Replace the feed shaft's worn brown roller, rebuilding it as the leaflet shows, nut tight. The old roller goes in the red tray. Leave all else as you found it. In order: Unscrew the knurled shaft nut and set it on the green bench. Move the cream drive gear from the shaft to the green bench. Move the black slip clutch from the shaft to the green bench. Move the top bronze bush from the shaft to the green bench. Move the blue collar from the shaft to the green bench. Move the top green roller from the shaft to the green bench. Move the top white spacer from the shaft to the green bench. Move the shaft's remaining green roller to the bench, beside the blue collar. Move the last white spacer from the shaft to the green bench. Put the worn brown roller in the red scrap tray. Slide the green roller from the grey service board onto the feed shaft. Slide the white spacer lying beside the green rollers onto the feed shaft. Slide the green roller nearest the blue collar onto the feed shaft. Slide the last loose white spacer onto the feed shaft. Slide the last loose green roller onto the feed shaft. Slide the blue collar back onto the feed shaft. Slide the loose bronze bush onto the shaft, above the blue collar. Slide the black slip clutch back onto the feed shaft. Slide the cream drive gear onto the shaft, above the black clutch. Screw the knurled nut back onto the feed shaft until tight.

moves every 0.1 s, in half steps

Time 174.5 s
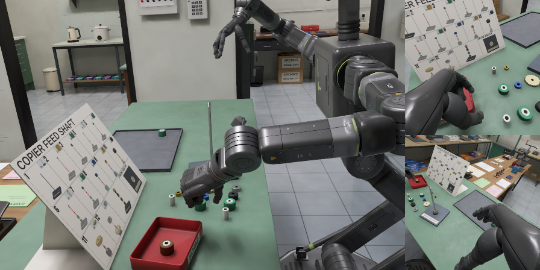C521 R528555596513591460405500469096t515488623i521606624m504606625r487607622l472604602e594547674 L496616441509591541598500478026t515482624i515424625m506457574r490459566l479461559e589563404

L582502573
L561506554
L538510536
L517510517
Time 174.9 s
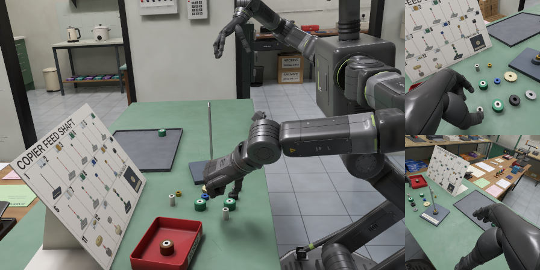C521 R528555596513591460405500469096t515488623i521606624m504606625r487607622l472604602e594547674 L507617450509591541597501478026t515482624i515424625m506457574r490459566l479461559e599562403

hold
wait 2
L500498502
Rm500499500
Ri498500500m500485500r500492501l500499501
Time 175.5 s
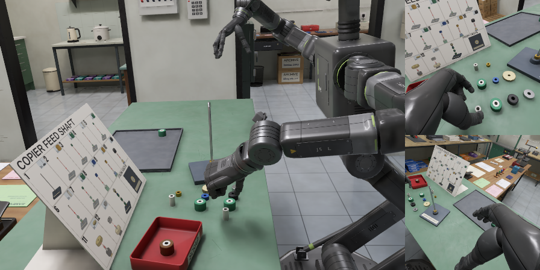C521 R528555596513591460405500469096t515488623i521606624m504606625r487607622l472604602e594547674 L507618451509591541597500477026t515482624i515424625m506457574r490459566l479461559e600562403

Ri496500500m500453485r500462496l502480507
Ri495500500m501445465r502437471l505448498
Rm502459453r502447450l507438471
Ri498500500m502483465r502475452l505460452
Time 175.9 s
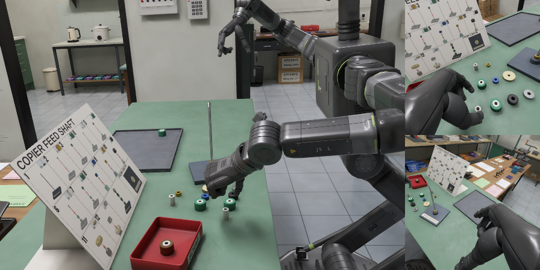C521 R528555596513591460405500469073t515488623i516604624m505548592r489544594l477551599e594547674 L507618451509591541597500477026t515482624i515424625m506457574r490459566l479461559e600562403

Rr501496474l502487464
Rl500500483
Rr500500498
R493504503t500505501i500495501m500500499r500500498l500501497
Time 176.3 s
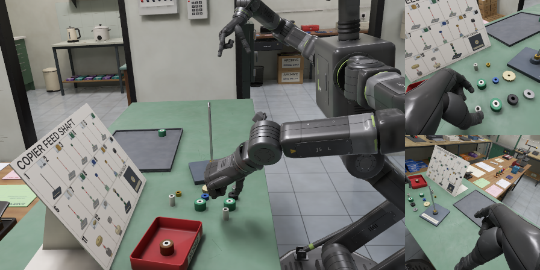C521 R528555596513591460405500469072t515488623i515605624m506543575r490540568l478538561e594547674 L507618451509591541597500477026t515482624i515424625m506457574r490459566l479461559e599562403

R483512505t500511501i500489501
R462528507t500512501i500488501
R441546511t500513500i500487500
R422560514t500512500i500487500l501500500
